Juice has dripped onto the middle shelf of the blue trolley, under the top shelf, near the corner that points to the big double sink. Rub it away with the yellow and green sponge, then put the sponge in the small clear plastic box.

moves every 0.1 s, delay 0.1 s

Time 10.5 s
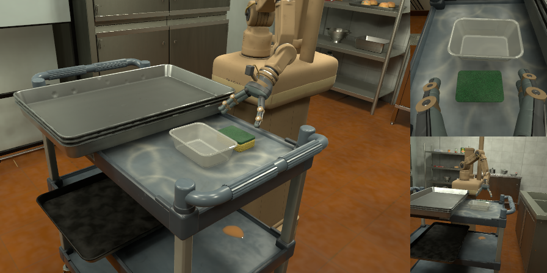C526 R531597480446567449431499572106t500437622i510562623m490562623e558512536

hold
R499500500
hold
R499501501
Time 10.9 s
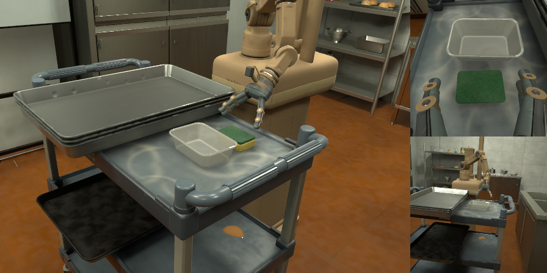C526 R531598479445566449432500574106t500437622i510562623m490562623e559514535

R499504501
R498510500
R497516500
R497521500
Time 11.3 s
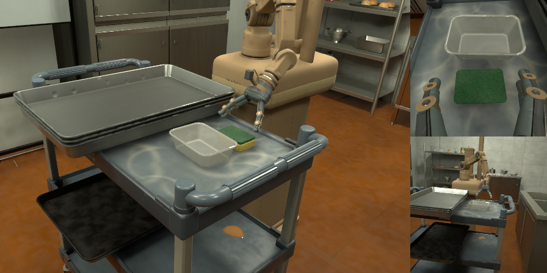C526 R531601479445566449432500573106t500437622i510562623m490562623e559515534

R497523500
R498520500
R498514500
R498508500
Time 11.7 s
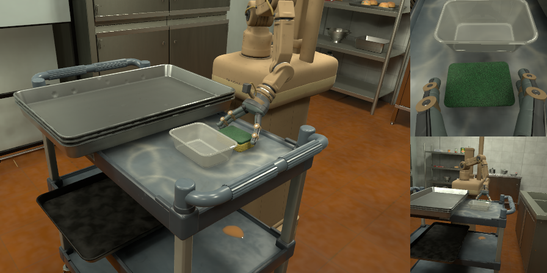C526 R530610479445566449432500573106t500437622i510562623m490562623e559523530

R499503501
R499501501500500499500
hold
Rt500504500i500496500m500496500
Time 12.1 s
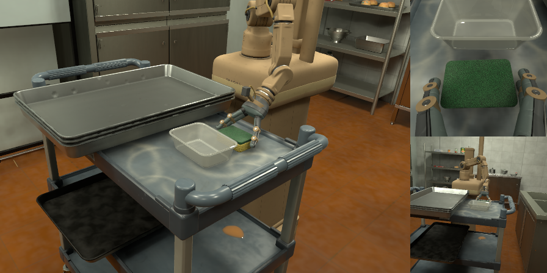C526 R530611479445566449432500573106t500437622i510562623m490562623e558525530

Rt500510500i500490500m500490500
Rt500512500i500488500m500488500
Rt500510499i500489499m500489499
Rt500508499i500490499m500490499
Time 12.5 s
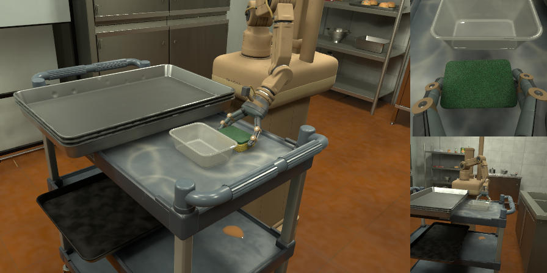C526 R530611479445566449432500573091t500446623i510552624m490552624e558525530

Rt500507500i500489500m500488500
Rt500508500i500488500m500487500
Rt500508500i500494500m500494500
Rt500496500i500494500m500494500
